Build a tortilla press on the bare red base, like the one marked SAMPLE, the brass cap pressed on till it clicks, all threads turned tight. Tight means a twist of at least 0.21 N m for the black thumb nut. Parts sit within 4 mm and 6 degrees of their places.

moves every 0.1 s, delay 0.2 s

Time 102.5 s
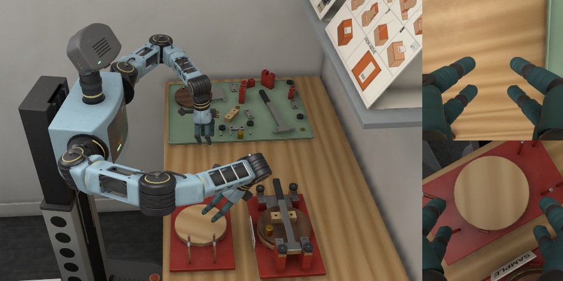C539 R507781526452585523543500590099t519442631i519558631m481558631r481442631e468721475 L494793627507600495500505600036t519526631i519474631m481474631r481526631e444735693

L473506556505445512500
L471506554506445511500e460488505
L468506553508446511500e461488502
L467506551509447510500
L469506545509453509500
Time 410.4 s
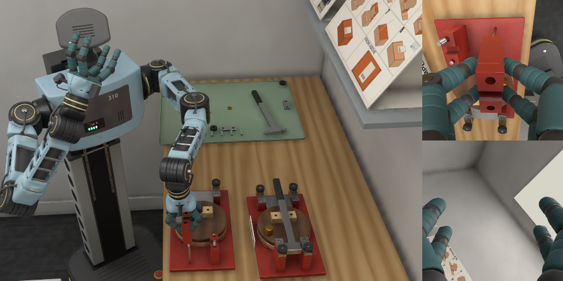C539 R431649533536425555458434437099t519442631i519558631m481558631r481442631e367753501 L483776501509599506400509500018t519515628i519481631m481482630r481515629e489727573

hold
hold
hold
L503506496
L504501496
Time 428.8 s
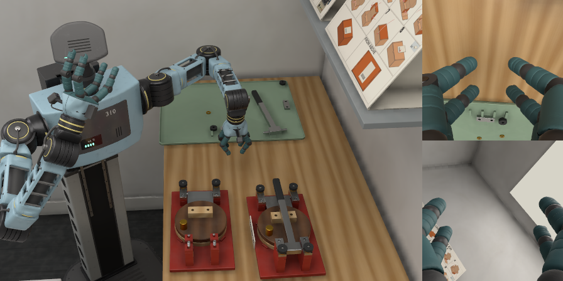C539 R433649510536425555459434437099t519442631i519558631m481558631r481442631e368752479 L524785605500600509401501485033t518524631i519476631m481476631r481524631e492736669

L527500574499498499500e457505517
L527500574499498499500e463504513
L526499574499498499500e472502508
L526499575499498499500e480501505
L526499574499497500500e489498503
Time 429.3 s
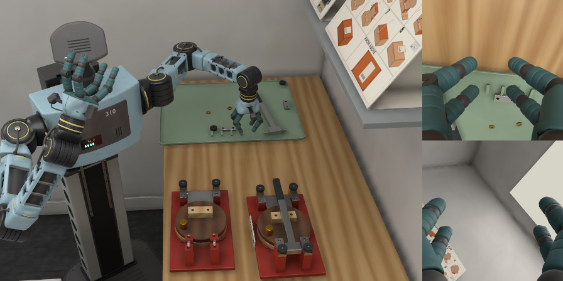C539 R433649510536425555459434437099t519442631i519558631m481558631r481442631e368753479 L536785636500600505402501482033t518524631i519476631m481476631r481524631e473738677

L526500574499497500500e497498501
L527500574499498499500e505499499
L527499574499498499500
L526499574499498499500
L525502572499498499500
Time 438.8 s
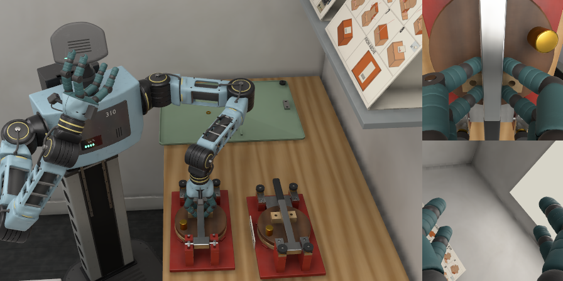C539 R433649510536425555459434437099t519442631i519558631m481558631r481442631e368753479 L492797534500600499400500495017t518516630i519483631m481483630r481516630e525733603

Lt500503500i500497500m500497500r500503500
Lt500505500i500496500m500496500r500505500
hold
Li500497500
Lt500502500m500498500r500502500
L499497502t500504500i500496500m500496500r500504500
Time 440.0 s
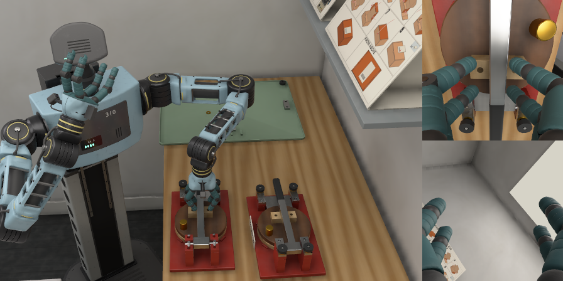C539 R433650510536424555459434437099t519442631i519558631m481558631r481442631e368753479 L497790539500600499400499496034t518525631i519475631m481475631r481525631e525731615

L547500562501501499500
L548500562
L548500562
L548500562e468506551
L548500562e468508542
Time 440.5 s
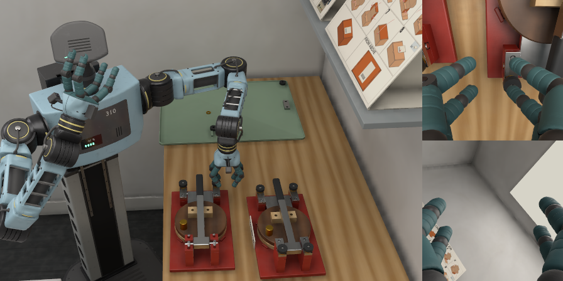C539 R433649510536425555459434437099t519442631i519558631m481558631r481442631e368752479 L518789566500600499400500496035t518525631i519474631m481474631r481525631e515732646

L548500562e471507534
L548499562501501500500e474506527
L547500562
L547500562
L548499562
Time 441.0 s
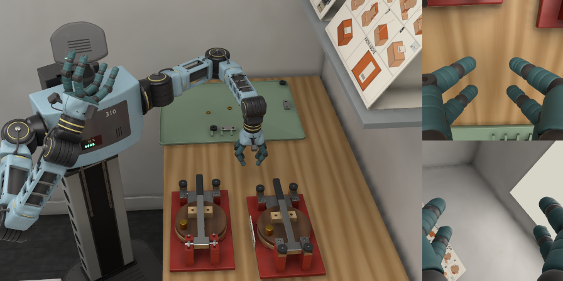C539 R433649510536425555459434437099t519442631i519558631m481558631r481442631e368752479 L539789593499600499400499497035t518525631i519474631m481474631r481525631e502735662

L548499562
L548500562e497502502
L548500562
L548499562501501499500
L548499561
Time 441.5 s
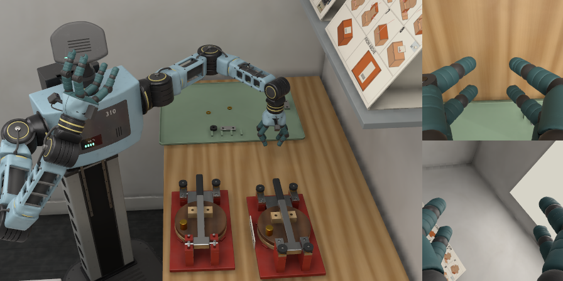C539 R433649510536425555459434437099t519442631i519558631m481558631r481442631e368753479 L560789620499600499400499497035t518525631i519474631m481474631r481525631e498735665

L547500561
L545507558
L540516552
L526527535
L512532518
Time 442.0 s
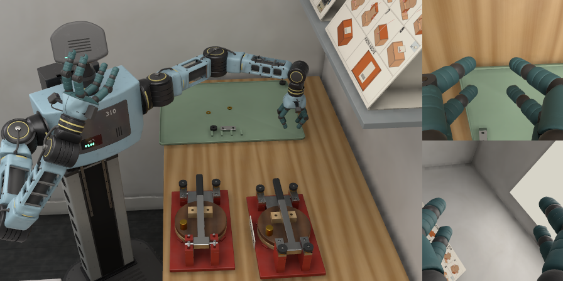C539 R433649510536425555459434437099t519442631i519558631m481558631r481442631e368753479 L581791646498600498400498498035t518525631i519474631m481474631r481525631e507734657

L503524507502500498500
L500512502
hold
hold
hold
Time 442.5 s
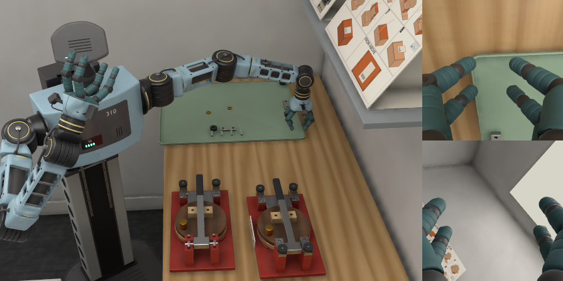C539 R433649510536425555459434437099t519442631i519558631m481558631r481442631e368753479 L586801653499600500400499498035t518525631i519474631m481474631r481525631e510734653

B499500500
B494504500
B484510500
B472516500
B461522499
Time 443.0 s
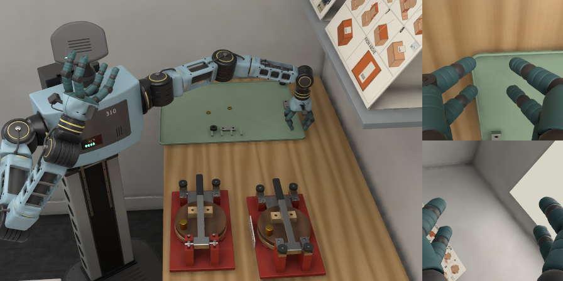C539 R433650512536424555459435437099t519442631i519558631m481558631r481442631e368753483 L586801655500600500400500498035t518525631i519474631m481474631r481525631e510734657

B453527499
B449530499
B448530500
B449530500
B453528500
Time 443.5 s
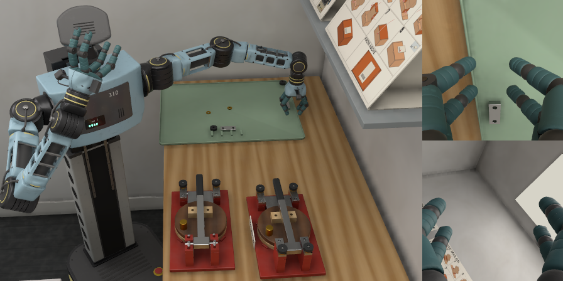C539 R431649544536425555458434437099t519442631i519558631m481558631r481442631e366752512 L584801686500600500400500498035t518525631i519474631m481474631r481525631e508734686

B459524499
B468518499
B478512500
B490505500
hold
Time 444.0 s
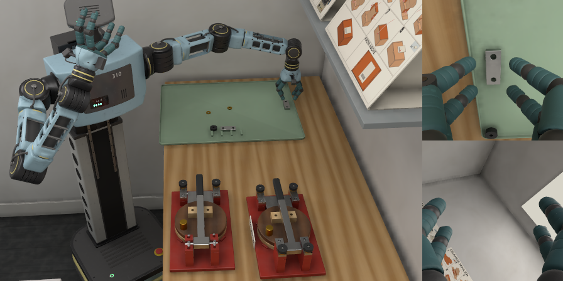C539 R428649568536425555458434437099t519442631i519558631m481558631r481442631e363753536 L582801710500600499400500499035t518525631i519474631m481474631r481525631e506734709

hold
hold
hold
hold
hold
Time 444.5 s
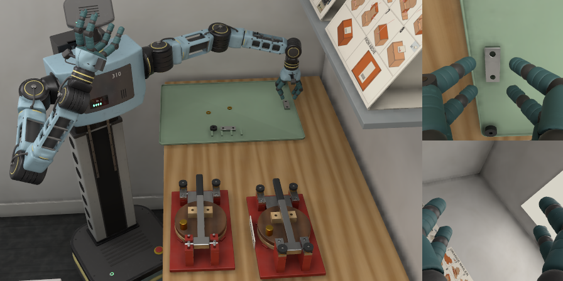C539 R429650566536424555458434437099t519442631i519558631m481558631r481442631e363753536 L582801708500600500400500499035t518525631i519474631m481474631r481525631e506734709

hold
hold
L498511502500499500500
L498523505500498499500
L498529505
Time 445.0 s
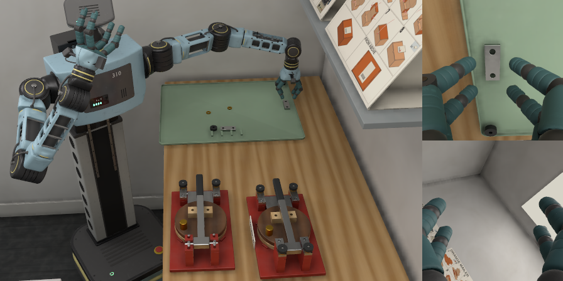C539 R429650567536425555458434437099t519442631i519558631m481558631r481442631e363753536 L582802709500600500400500498035t518525631i519474631m481474631r481525631e507734709

L499528503
L499522502
L499515501t500496500i500505500m500504500r500496500
L498508501
Lt500496500i500505500m500504500r500496500
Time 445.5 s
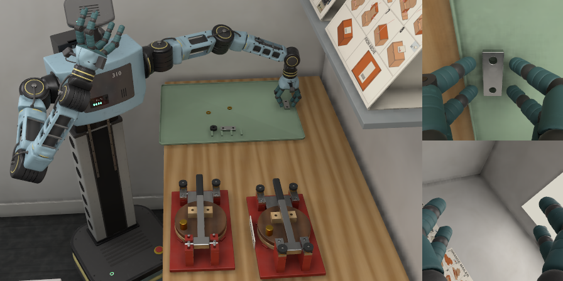C539 R429649567536425555458434437099t519442631i519558631m481558631r481442631e363753536 L582814710500600500400500497033t518524631i519475631m481475631r481524631e509735706

Lt500496500i500505500m500504500r500496500
Lt500496500i500505500m500504500r500496500
Lt500496500i500505500m500504500r500496500
Lt500501500i500505500m500504500r500496500
Lt500499500i500503499m500501500r500499500
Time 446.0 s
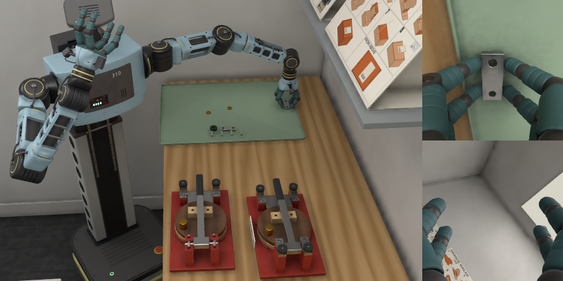C539 R429649567536425555458434437099t519442631i519558631m481558631r481442631e363753536 L582815710501600500400501497022t518519631i519480631m481481631r481519631e509735706

Lt500495498i500508497m500507498r500493498
Lt500491497i500513495m500512496r500488496
Lt500490497i500514495m500514495r500486495
hold
L499499500i500514495
L497495498500501500500
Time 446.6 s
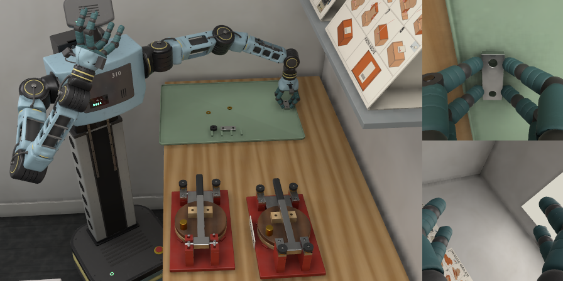C539 R429649567536425555458434437099t519442631i519558631m481558631r481442631e363753536 L582815710500600500400500497019t518517630i519482631m481482631r481518631e509736706

L493491494500504500500
L483489481500512500500
L471488468500521500500
L461486455500529500500
L455485448500534500500e474497526
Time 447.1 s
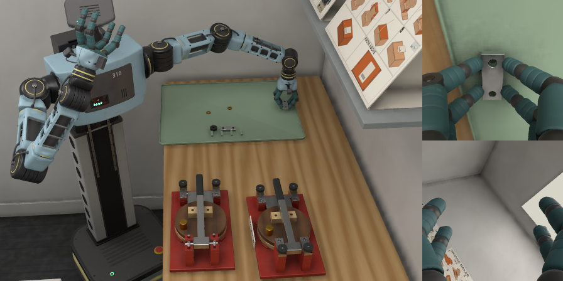C539 R429649567536425555458434437099t519442631i519558631m481558631r481442631e363753536 L577812705500600500400500509019t518517631i519482631m481482631r481517631e504734712

L452485444500536500500e479499520
L450486442499537501500
L450486442499538501500
L450486442499538501500
L449486442500538501500
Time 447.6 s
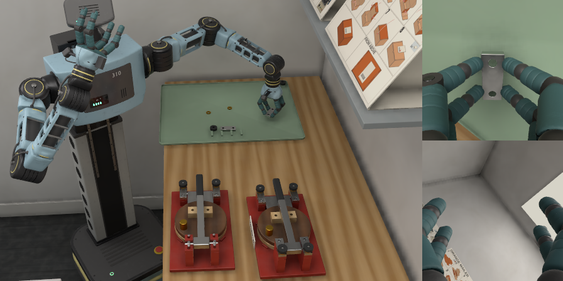C539 R429649567536425555458434437099t519442631i519558631m481558631r481442631e364753536 L558806680501600501419501559019t518517631i519482631m481482631r481517631e495733721

L449487442500538501500e506500495
L449487442499538502500e510502491
L450487442499538502500e516503486
L450487442499538501500e521502480
L450487442500538501500
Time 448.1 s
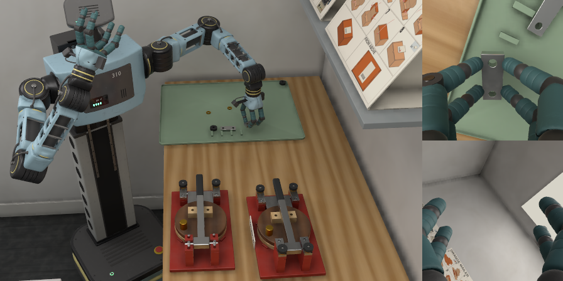C539 R429649567536425555458434437099t519442631i519558631m481558631r481442631e364753536 L537800655501600500465500594019t518517631i519482631m481482631r481517631e497733719

L449487442500538501500
L449487442500538501500
L449487442500538501500
L450486442499538501500
L449486442499539501500
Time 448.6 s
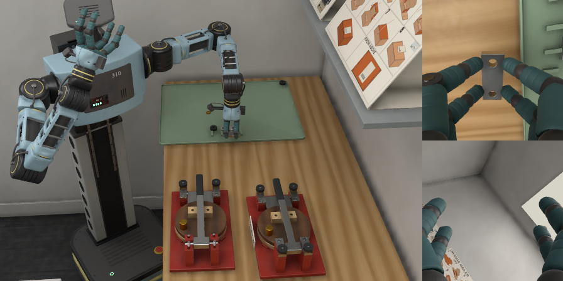C539 R429649567536425555458434437099t519442631i519558631m481558631r481442631e364753536 L516795629501600500521499598019t518517631i519482631m481482631r481517631e510733705

L450486442499538501500e525497431
L449487442500538501500e520495424
Re500500500 L449487442500538501500e512493421
L449487442500538501500e504495419
L449487442500538501500e496495420
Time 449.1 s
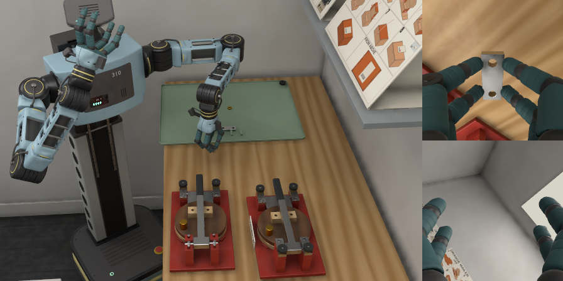C539 R429649567536424555458434437099t519442631i519558631m481558631r481442631e363753536 L495789603501600500571499570019t518517631i519482631m481482631r481517631e520732675

L449486442499538501500e488495422
L449487442499538501500e480493424
L449487442499538501500e474493429
L449487442499538500500
L449486442499538500500
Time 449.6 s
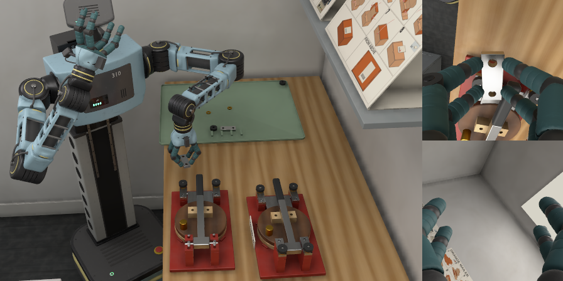C539 R428649567536424555458434437099t519442631i519558631m481558631r481442631e364753536 L474784577500600501598500520019t518517631i519482631m481482631r481517631e515729641

L449486443499538500500
L449487443499538501500
L451489446499537501500e446495452
L461498457499530501500
L473506471499521500500
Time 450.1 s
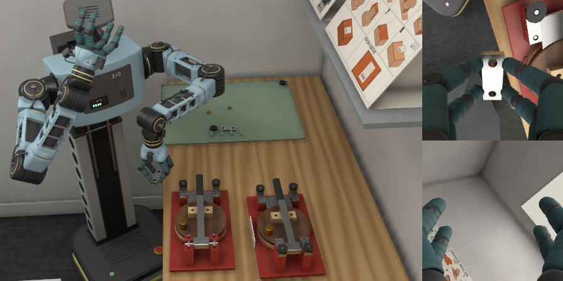C539 R428649567536424555458435437099t519442631i519558631m481558631r481442631e364753536 L452778551500600501593501464019t518517631i519482631m481482631r481517631e495727614

L486509485499511500500
L494505495
hold
hold
hold
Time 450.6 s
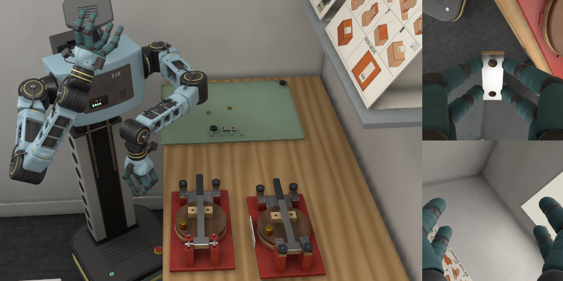C539 R428649567536424555458434437099t519442631i519558631m481558631r481442631e364752536 L446780543500600501585501447019t518517631i519482631m481482631r481517631e486728608

L499499501499500500500
L500499501
B502498502
B506493509
B513486519
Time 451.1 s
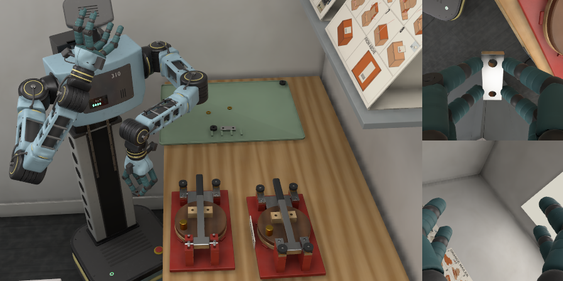C539 R428649567536425555458434437099t519442631i519558631m481558631r481442631e364752536 L445780543500600500585500447019t518517631i519482631m481482631r481517631e487728608

B521479528
B527472536
B533466544
B538462551
L499499501 B542459557
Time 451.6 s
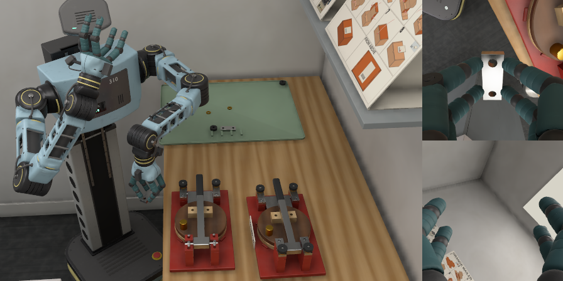C539 R435650554529425559466434433099t519442631i519558631m481558631r481442631e374753516 L454780532500600500590500457019t518517631i519482631m481482631r481517631e487728602

B545456560
B547454563
B548454564
B547454563
R500499504 B545456560
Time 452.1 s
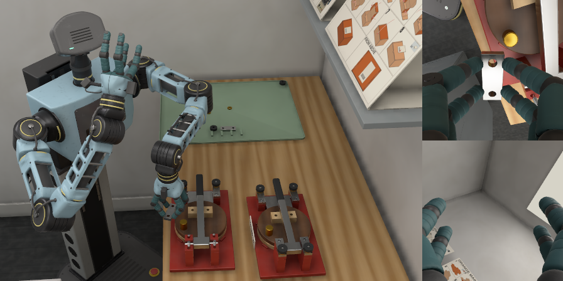C539 R451650531515424564482435426099t519442631i519558631m481558631r481442631e401753480 L475780515500600500598500479019t518517631i519482631m481482631r481517631e492728590

B542459557
B539462552
B534466545
B528472538
B521478529
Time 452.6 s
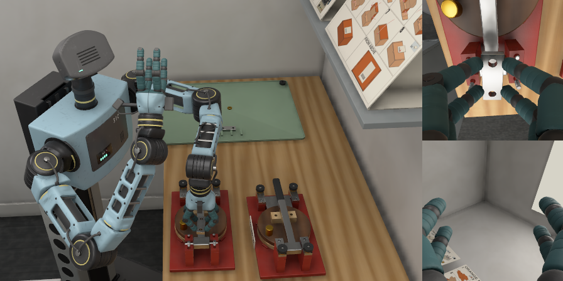C539 R471649514501424565498435424099t519442631i519558631m481558631r481442631e432752454 L498781503500600500600500500019t518517631i519482631m481482631r481517631e498728581

B514484520
B507492511
Lt500492497i500513495m500514494
hold
hold
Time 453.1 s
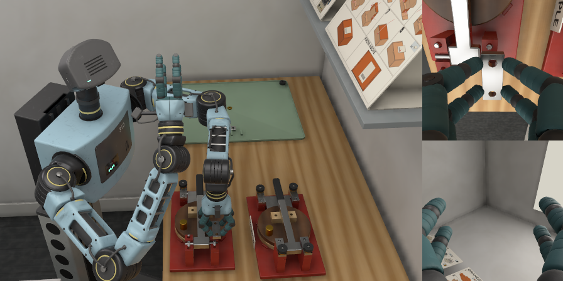C539 R477649510496424565503434425099t519442631i519558631m481558631r481442631e443752447 L505780501500600500600500507019t518517631i519482631m481482631r481517631e500728579

hold
hold
hold
hold
hold
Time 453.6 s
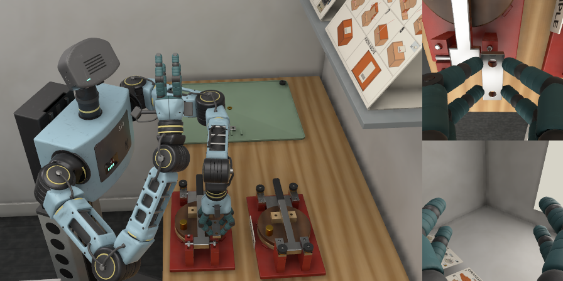C539 R477649510497424565503435424099t519442631i519558631m481558631r481442631e443752448 L505781501500600500600500507019t518517630i519482631m481483630r481518631e500728578

hold
hold
hold
L497508500500501500500
L494516500500502500500
L495518500
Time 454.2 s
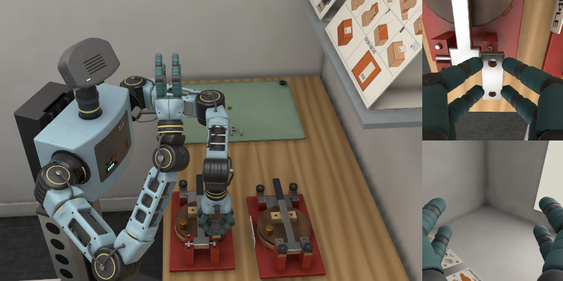C539 R477649510497424565503434425099t519442631i519558631m481558631r481442631e443752448 L505781501500600500600500507019t518517630i519482631m481483630r481518631e500728578

L497515501
L499515501
L499516501
L500515501
L500512501
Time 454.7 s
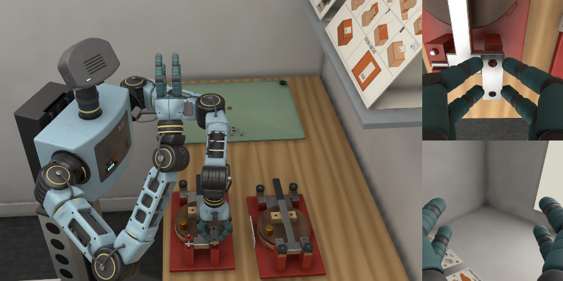C539 R477649510497424565503434425099t519442631i519558631m481558631r481442631e443752448 L504788501500600500600500505019t518517630i519482631m481483630r481518631e500732578

hold
L500502501i500513496m500513495r500486494
hold
hold
Lt500496499i500507498m500507498r500493498
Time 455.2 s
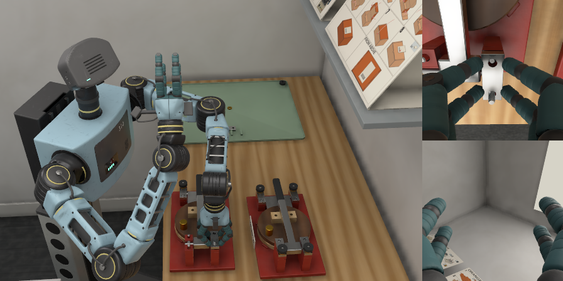C539 R477649510497425565503434425099t519442631i519558631m481558631r481442631e443752448 L504792501500600500600500505019t518517630i519482631m481482630r481517630e500734578

Lt500501500i500501500m500501500r500501500
Lt500502500i500498500m500498500r500503500
Lt500504500i500496500m500496500r500504500
Lt500504500i500496500r500504500
hold
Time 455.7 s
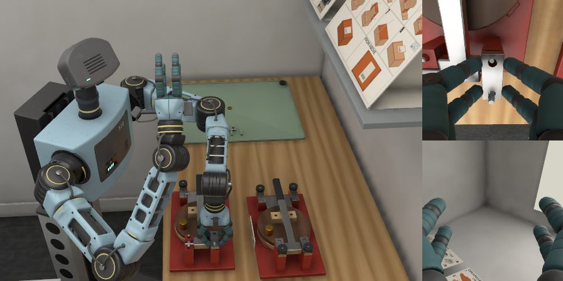C539 R477649510497424565503434425099t519442631i519558631m481558631r481442631e443752448 L504792501500600500600500505023t518519631i519481631m481480631r481520631e500734577

L499500502i500497500
Li500497500
L499492504t500496500i500504500m500504500r500496500
L500479507500499500500
L502474522500494500500t500496500m500504500
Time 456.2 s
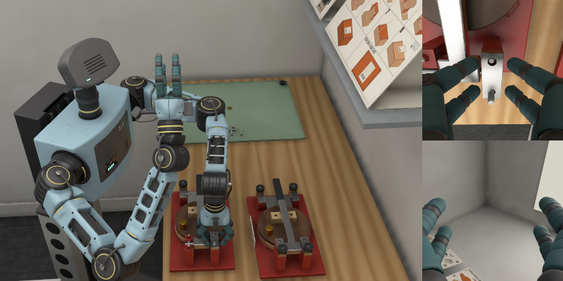C539 R477649510497424565503434425099t519442631i519558631m481558631r481442631e443752448 L504792501500600500600500505029t518522631i519478631m481478631r481522631e500734578

L504480544500488500500t500496500i500505500m500504500r500496500e515490543
L505491564500483500500t500496500i500505500m500504500r500496500e516493561
L506497574500481500500t500496500m500504500r500496500e514496570
L505500576500480501500t500496500i500505500m500504500r500496500e506499572
L505499576501480501500t500496500i500505500m500504500r500496500
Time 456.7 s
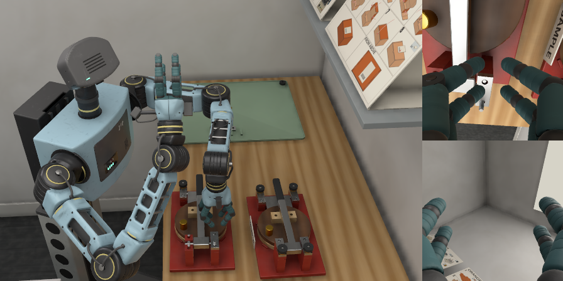C539 R477650510497425566503434425099t519442631i519558631m481558631r481442631e443752447 L506785520501600499597499523014t518515631i519485631m481484631r481516631e505730597

L505500576501480501500t500496500m500504500r500496500
L506499575501480501500t500497500m500504500r500496500
L506500575501480501500t500499499i500503499m500502499r500498499
L505500576502480501500t500496498i500508497m500507497r500493497e473499567
L505500576502480501500t500499500i500502500m500501500r500499500
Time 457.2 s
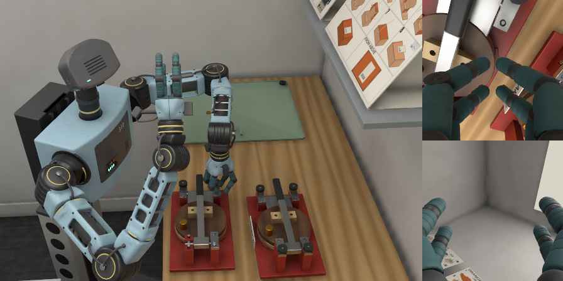C539 R477649511497425566503434425099t519442631i519558631m481558631r481442631e443752447 L509785553501600498586500551004t518510630i519490631m481490631r481511630e501730630

L505500575501479501500t500497499i500505498m500506498r500494498
L505500575501479501500t500494498i500509496m500509496r500491496
L505500575501480500500t500493497i500511494m500511495r500489495
L505500575501480500500t500502501i500499501m500498501r500502501
L505500575501480500500t500501500i500501500m500500501r500500501
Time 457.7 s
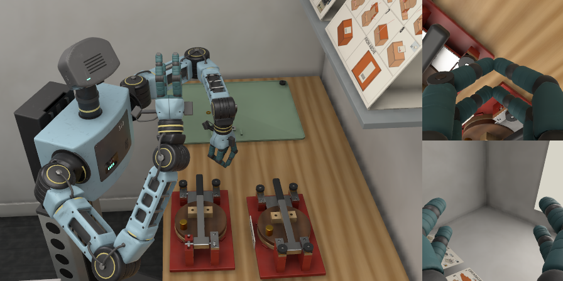C539 R477649511497425566503434425099t519442631i519558631m481558631r481442631e443752447 L511785586500600499567501575000t518507629i519495629m481494629r481506629e482731658

L505500575501480501500i500501500
L505500575502480501500t500498500i500503499m500504499r500497499
L505500575502479500500t500495498i500508496m500508496r500492496
L505500575501479500500e455504514
Re501501500 L506499575501480500500t500501501i500495501m500496501r500503501e461505510
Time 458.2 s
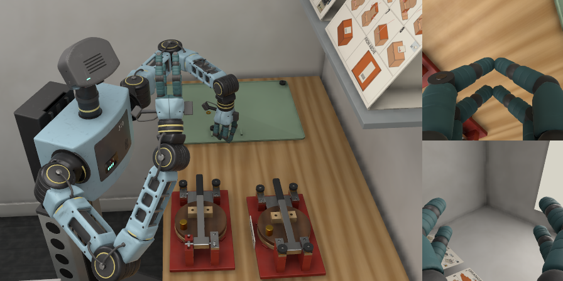C539 R477649511497425566503434425099t519442631i519558631m481558631r481442631e443752448 L514785619500600499541501591000t518508630i519495629m481494630r481507630e458732671

L506499575501480500500i500495502m500496502r500503502e467505505
L505499575501480500500e473501504
L505500575501479500500e481501502
L504509569501481500500
L503526557502484500500
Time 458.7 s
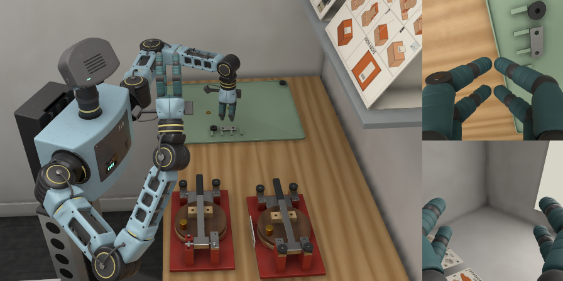C539 R477649511497425566503434425099t519442631i519558631m481558631r481442631e443752448 L516785651500600499512501599002t518509631i519491631m481491631r481509631e443733674

L502539539502490500500
L500544521
L499535508501498499500
L498520502
hold
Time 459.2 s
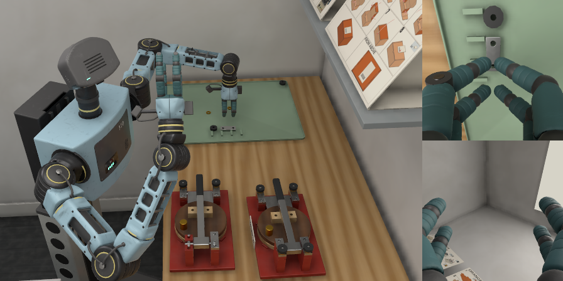C539 R477649511497425566503434425099t519442631i519558631m481558631r481442631e443752447 L518799667499600499497501600002t518509631i519491631m481491631r481510631e442733674

hold
hold
hold
L499512499
L499523498
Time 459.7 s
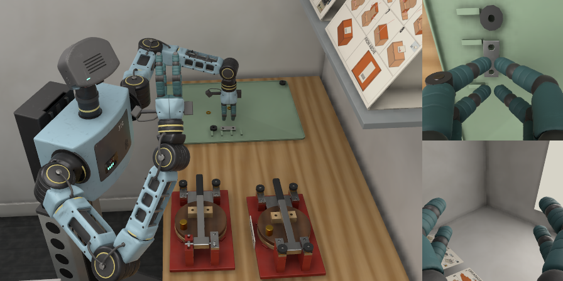C539 R477649511497425566503434425099t519442631i519558631m481558631r481442631e443752448 L517801668500600500497500600002t518509631i519491631m481491631r481510631e442733674

L499526498
L499522498e505503499
L499516499501500500500e505504499
L498513499
hold
